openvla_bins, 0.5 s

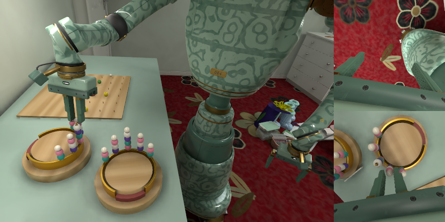R -255 17 531, -12 89 43, -97 -20 14, 20. L 489 256 798, -7 81 58, -85 -36 40, 110. Base. Camera 1282, 8 -81 -57

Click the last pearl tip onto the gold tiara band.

124 83 172 124 166 156 46 128 128 128 128 128 128 255 128 128 128
